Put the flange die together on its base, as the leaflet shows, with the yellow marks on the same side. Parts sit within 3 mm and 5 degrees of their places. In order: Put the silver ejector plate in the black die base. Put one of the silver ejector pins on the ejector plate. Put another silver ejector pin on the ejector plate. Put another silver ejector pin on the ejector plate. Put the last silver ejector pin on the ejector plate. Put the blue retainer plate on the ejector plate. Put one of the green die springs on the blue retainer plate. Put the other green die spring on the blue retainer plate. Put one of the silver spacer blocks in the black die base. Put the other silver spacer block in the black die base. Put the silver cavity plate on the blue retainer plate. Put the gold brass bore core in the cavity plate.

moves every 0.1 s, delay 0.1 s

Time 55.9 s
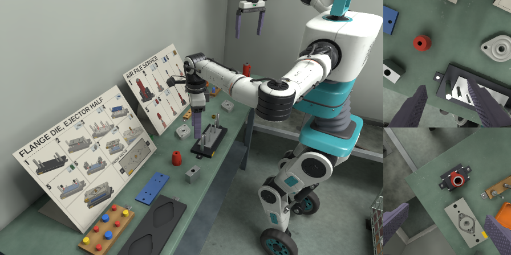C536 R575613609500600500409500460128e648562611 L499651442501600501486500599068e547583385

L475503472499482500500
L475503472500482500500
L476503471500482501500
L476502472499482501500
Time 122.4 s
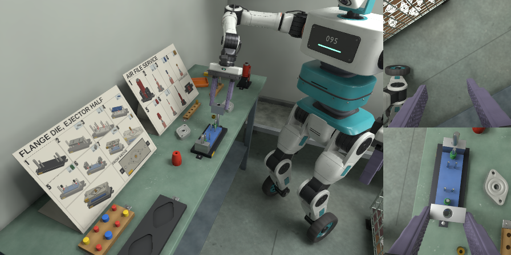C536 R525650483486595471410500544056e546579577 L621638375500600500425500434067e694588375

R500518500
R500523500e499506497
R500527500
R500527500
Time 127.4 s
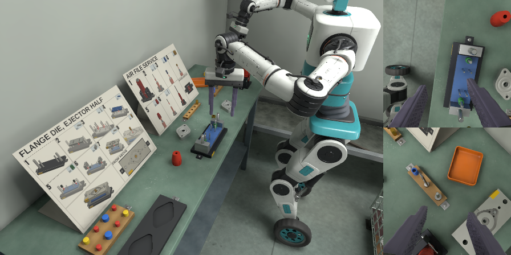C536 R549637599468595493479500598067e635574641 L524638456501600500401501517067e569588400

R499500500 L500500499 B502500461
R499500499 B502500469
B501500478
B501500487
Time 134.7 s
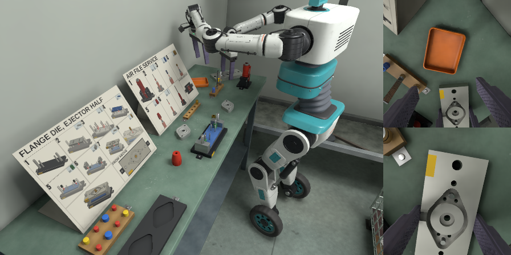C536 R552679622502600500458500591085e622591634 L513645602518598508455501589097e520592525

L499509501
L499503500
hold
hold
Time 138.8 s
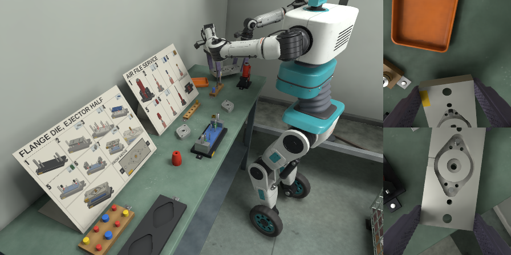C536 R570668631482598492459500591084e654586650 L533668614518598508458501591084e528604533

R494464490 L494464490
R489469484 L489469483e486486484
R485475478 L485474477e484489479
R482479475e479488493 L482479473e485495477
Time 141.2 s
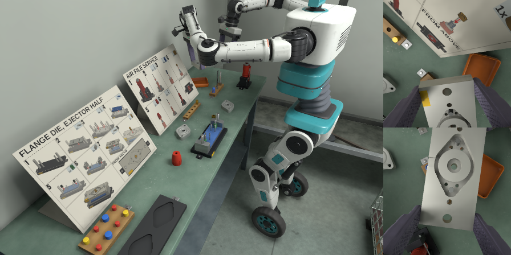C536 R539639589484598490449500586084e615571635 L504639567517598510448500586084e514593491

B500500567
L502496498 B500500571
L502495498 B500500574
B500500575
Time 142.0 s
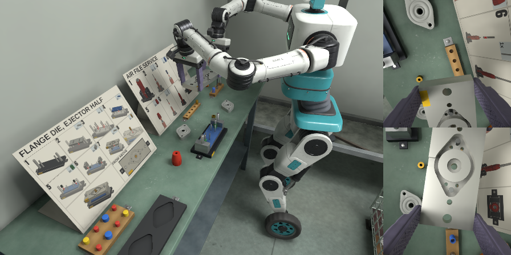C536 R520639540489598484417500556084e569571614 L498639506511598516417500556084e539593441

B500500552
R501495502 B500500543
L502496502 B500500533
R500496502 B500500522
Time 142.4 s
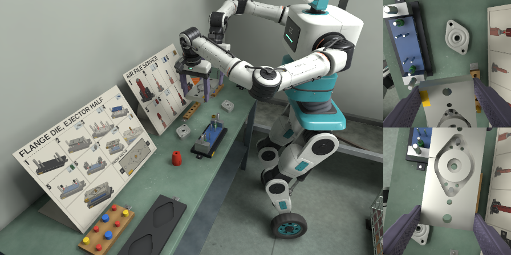C536 R519639520492598482409500542084e554571601 L502639483508598518409500541084e554593426

R500496502 B500500510
L501495502
hold
hold
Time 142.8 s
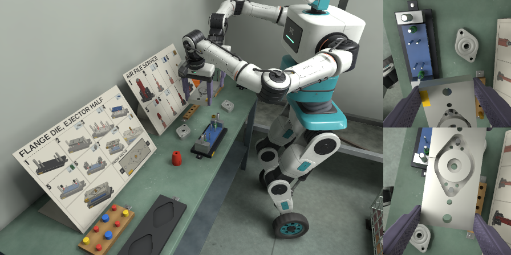C536 R519639516493598482408500538084e551571598 L504639478508598518407500537084e558593423

hold
R502498495500500500500 L502498495
R503501489 L502500488500501500500
R505505479500501500500 L503504479
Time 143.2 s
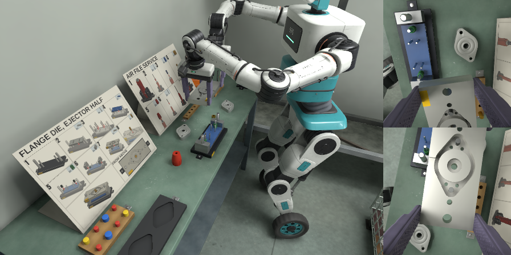C536 R519639515493598482408501538084e551571598 L504639478508598518407500538084e558593423

R506507472500502501500 L504507472500502500500
R506508468 L504508469500502500500
R505509468500502500500 L504508469500502500500
R506509469499502500500 L504508469
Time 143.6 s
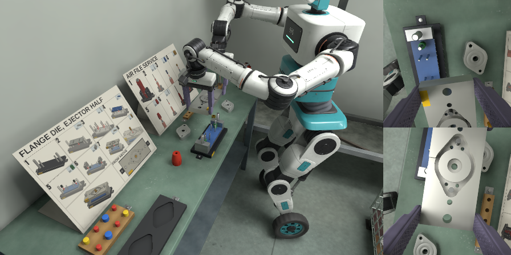C536 R521644504493598483408500540084e549573587 L505644466508598518408500540084e562595416

R506508469499502501500 L504508469500502500500
R506508469499502501500 L504507469
R505507471499502501500 L504507471500501500500
R504505478 L503505478500501500500
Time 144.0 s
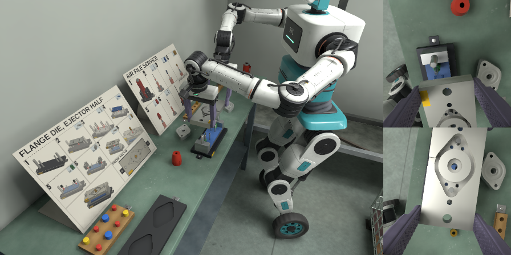C536 R523650489492598483409500542084e549577573 L506649452508598518409500542084e568597410

R503501486 L502501486
R502498495500501500500 L502498494
L501496499500500500500
R501496501
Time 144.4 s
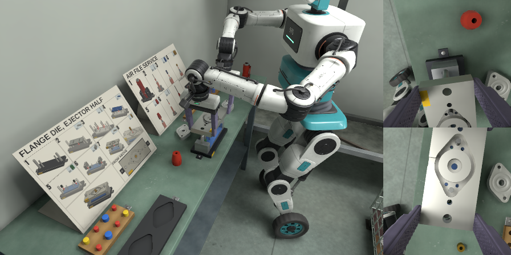C536 R524653482492598483410500543084e550578566 L507652445509598518410500543084e571598407

L501495500
hold
hold
R501495502 L502494501
hold
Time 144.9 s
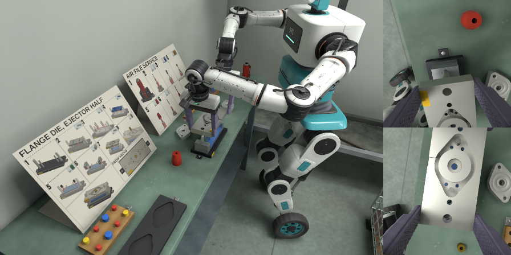C536 R524653482492598483410500543084e550579566 L507652445509598518410500543084e571598407

hold
R501496501
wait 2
R501498501501501500500 L501499500501500500500
R501501500 L501503499502500500500
R501504500501501500500 L502505499
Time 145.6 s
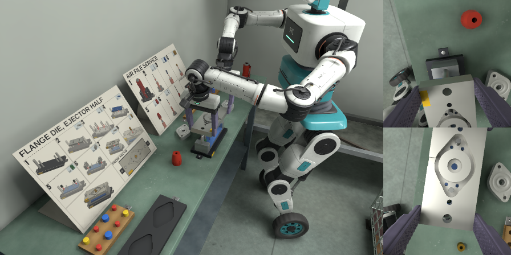C536 R525653482492598483410500543084e550578566 L507653445509598518410500543084e571598407

R501506500 L501505500
R501507501 L501506500e501500499
R501508501 L501507500e501500499
R500506501 L501506500e501503500
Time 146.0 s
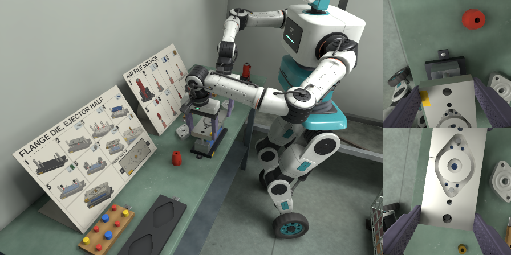C536 R525657482492598484410500543084e550581565 L507657445509598519410500543084e572600406

R501504501 L501504500e500504501
R501504501 L501504500e500501500
R501506501 L501505500e500501500
R500505501 L501505499e500502500
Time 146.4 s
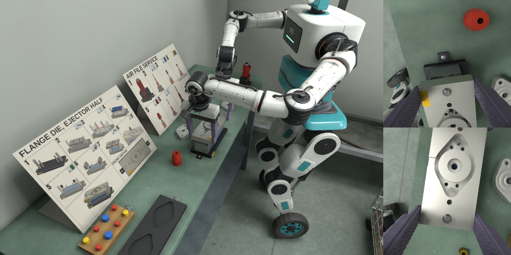C536 R525661482492598484410500543084e550583564 L507662445509598519410500543084e572601407

R501503501 L501503500e500501500
R501500501 L501499500
L501498500500500500500
hold
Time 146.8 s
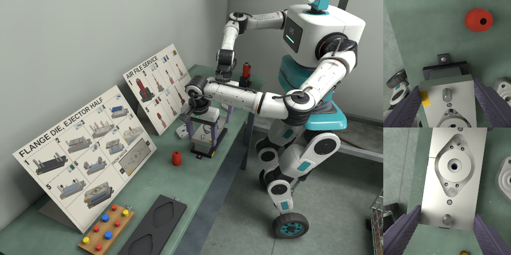C536 R525664482492598484410500543084e550585564 L507665445509598519410500543084e572602407

hold
R501501501500501500514 L501501500500500500514
R501501501500501500511 L501501500500500500511
hold
hold
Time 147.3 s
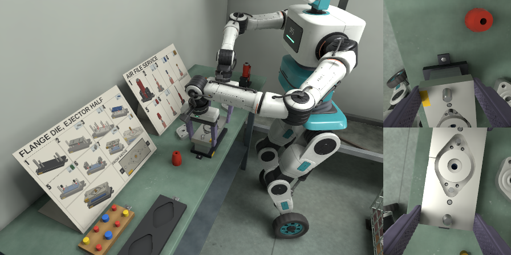C536 R525664482492598484410500543084e550585564 L507665445509598519410500543084e572602407

hold
R500501500
R500497500 L500497500
R500491499 L500491500
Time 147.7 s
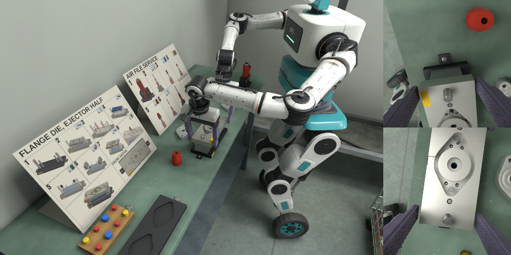C536 R525664482492598484410500544095e550585564 L508665445509598519410500543095e572602407

R500479501 L500480501
R501467503 L500468502
R506462512501500500500 L500464512500500501460
R512465526502500499500 L499468527499500501460
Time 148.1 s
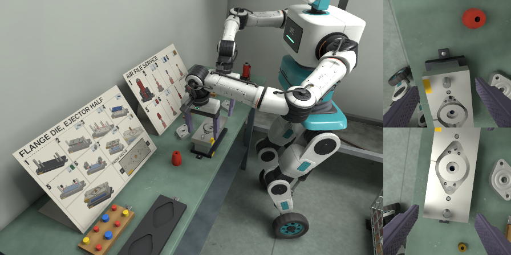C536 R525653484492598484410500544095e550580566 L507654446509598519410499543095e571599407

R516474538503500498500 L498479539497500501460
R519485545504500498500 L498493546497500501460e482496520
R522492548504500497500 L499503549497500501461
R522494549504500497500 L498505549497500501500
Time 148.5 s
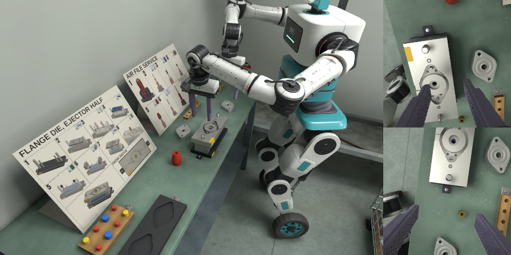C536 R533643501493599488410499544095e549571580 L507647464507599515410500543055e565596413

R522495549504500497500 L498506550497500501500
R522495550504500497500 L498506550497500502500
R522495550504500497500e512491540 L499505549497500502500
R522495549504500497500 L499505549497500501500
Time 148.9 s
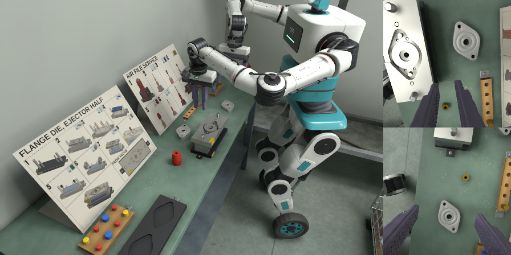C536 R542641523496600493410500544095e552568599 L506650486505599510410500543026e556598427

R521495547504500497500 L498505549498500502500
R519495544504500497500 L498506549498500502500
R515496535504499498500 L498505550497500502500e490495544
R511498523 L498505550497500502500e492493547
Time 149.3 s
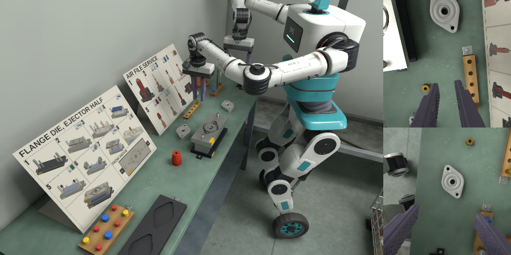C536 R551638543499600498410500544095e559566617 L505653509503600506410501543026e550598444

R506499513502500499500 L498507548497500502500
L498511547497500502500
L498518541498500502500
L499527529
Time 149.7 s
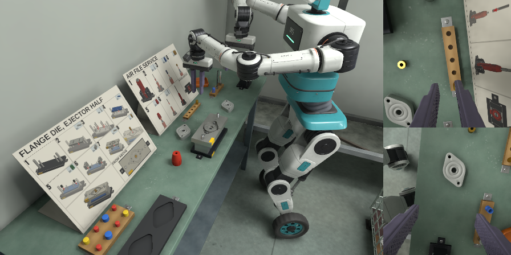C536 R553638547500600500410500544095e562565622 L504657530501600500410501543026e548596467

L499529516500500501500
L499522506
L500512502
L500505500
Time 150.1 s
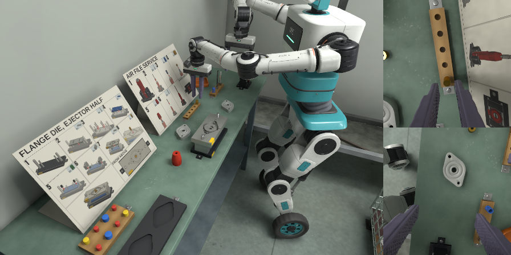C536 R553638547500600500410500544095e562565621 L504667536500600500410501543026e550600478

hold
hold
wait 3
R499501500 L499501500
hold
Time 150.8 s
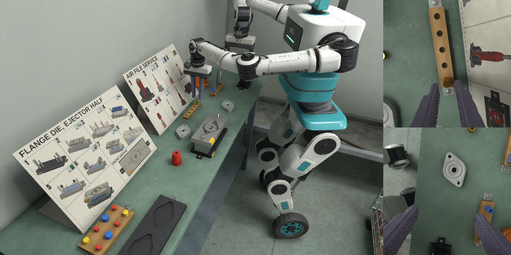C536 R553638547500600500410500544095e562565621 L504668536500600500410500543026e550601477

hold
hold
L500506500
L500511500
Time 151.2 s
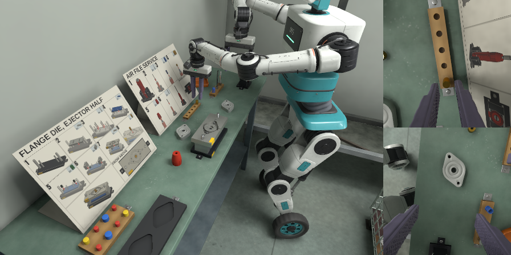C536 R553638547500600500410500544095e562566621 L503668536500600500410500543026e550601478

L500513500
L500512500
L500508500
hold
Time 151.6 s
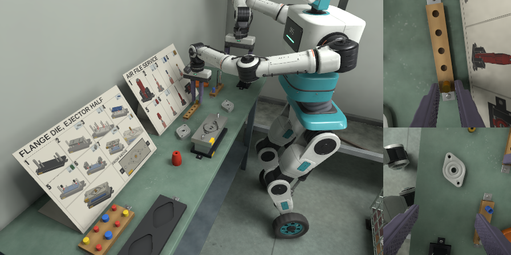C536 R553638547500600500410500544095e562566621 L504674536500600500410500543026e551603478

hold
hold
L500500500500500500474
hold
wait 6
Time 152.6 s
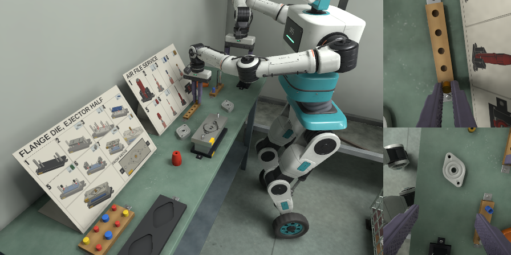C536 R553638547500600500410500544095e562566621 L503674536500600500410500543013e551603478

L500497500
L500491500
L499481500
L500471500
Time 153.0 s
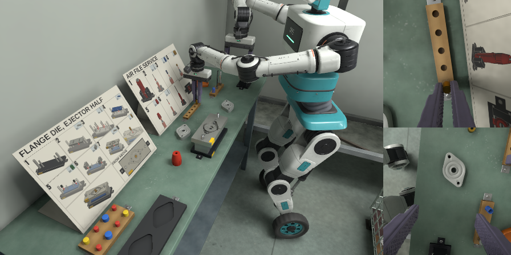C536 R552638547500600500410500544095e562566621 L503672536500600500410500543013e551603478

L501464493e494481489
L503462481
L506469468
L508481457
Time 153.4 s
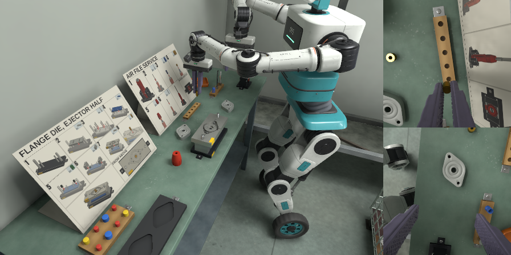C536 R552638547500600500410500544095e562566621 L504657533499600500410499543013e548596472

L508489451
L509492449
L509492450e507498452
L509492450
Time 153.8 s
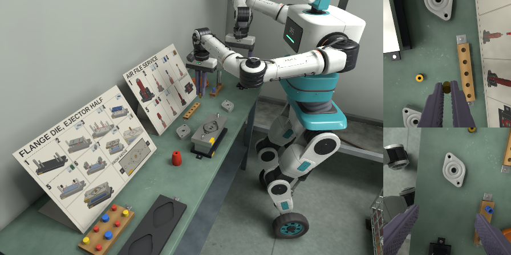C536 R552638547500600500410500544095e562566621 L508651512499600500410499543013e549596450

L509492450
L509492450
L508491449
L508491450
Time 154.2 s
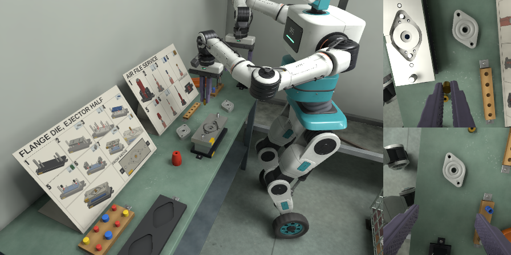C536 R553638547500600500410500544095e562566621 L512647490499600500410499543013e554595430

L508496452e522488462
L508504455e524489464
L506514466
L503526483
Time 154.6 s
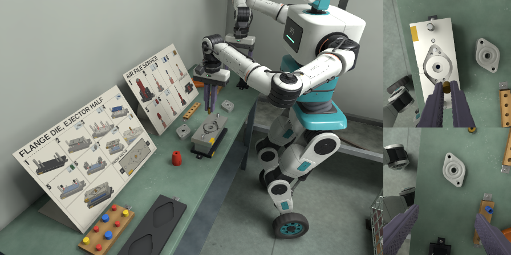C536 R553638547500600500410500544095e562566621 L515645468500600500410500543013e564592413

L500527494
L499520499
L500511500
hold
